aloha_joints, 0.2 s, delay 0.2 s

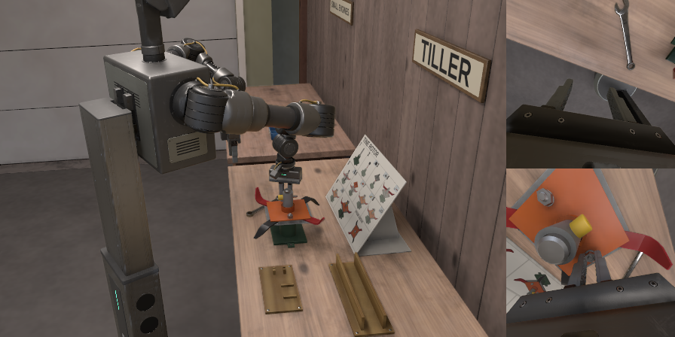R joints 74 5 -106 83 -71 -14 128, 473 -47 946, 0 0 -100, -64 77 0, 16. L joints 89 37 -117 114 -65 -11 -36, 440 261 1018, 0 0 -100, -35 -93 0, 64. Torso joints 937. Base. Camera -485 -1333 1808, 49 77 -42, 83 -55 -4
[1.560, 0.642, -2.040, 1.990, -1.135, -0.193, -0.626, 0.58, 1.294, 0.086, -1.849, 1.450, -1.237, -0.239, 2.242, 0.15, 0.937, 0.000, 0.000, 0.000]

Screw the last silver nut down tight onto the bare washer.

[1.560, 0.642, -2.040, 1.990, -1.135, -0.194, -0.627, 0.58, 1.260, 0.095, -1.793, 1.439, -1.280, -0.276, 2.768, 0.28, 0.937, 0.000, 0.000, 0.000]
